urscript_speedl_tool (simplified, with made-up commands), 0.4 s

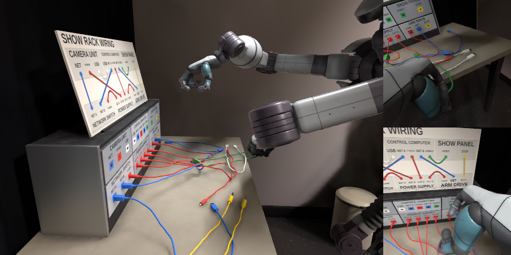R 6 142 1086, -23 88 -42, -87 0 48, 21, tips 24 29 134, 25 87 135, 9 54 93. L 321 468 1177, 5 96 27, 99 0 -17, 0, tips 24 -55 133, 27 -72 135, 9 -56 78. Base. Camera 1275, 0 26 97, 100 1 0

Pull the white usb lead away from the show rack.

right: speedl(in_tool([0.000, 0.000, 0.000, 0.00, 0.00, 0.00]), a=5)
right: rq_move(209)
right: set_thumb([0.000, 0.000, 0.000])
right: set_index([0.000, 0.000, 0.000])
right: set_middle([0.000, 0.000, 0.000])
left: speedl(in_tool([-0.013, -0.018, -0.001, 0.00, 0.00, 0.00]), a=5)
left: rq_move(255)
left: set_thumb([0.000, 0.000, 0.000])
left: set_index([0.000, 0.000, 0.000])
left: set_middle([0.000, 0.000, 0.000])
set_base([0.000, 0.000, 0.000])
